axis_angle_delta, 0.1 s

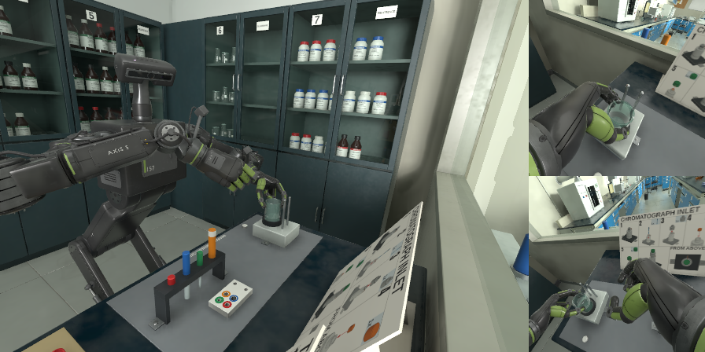R 506 -84 1099, 9 76 -65, 99 -12 0, 17, tips 17 25 106, 17 69 108, 6 44 75, -10 40 66, -21 39 59. L 521 98 966, 48 -52 -71, -73 -68 0, 50, tips 15 -14 124, 24 -79 125, 6 -79 125, -10 -43 55, -22 -42 51. Base. Camera 833 -660 1310, -40 87 -29, 90 44 7

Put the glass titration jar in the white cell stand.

right position: 0.0 0.0 0.0; gripper: 1.7; thumb: 0.0 -0.1 0.0; index: 0.0 0.0 0.0; middle: 0.0 0.0 0.0; ring: 0.0 0.0 0.0; little: 0.0 0.0 0.0
left position: 0.0 0.0 0.0; gripper: 3.6; thumb: 0.0 0.0 0.0; index: 0.0 -0.1 0.0; middle: 0.0 -0.1 0.0; ring: 0.0 0.0 0.0; little: 0.0 0.0 0.0
base: 0.0 0.0 0.0
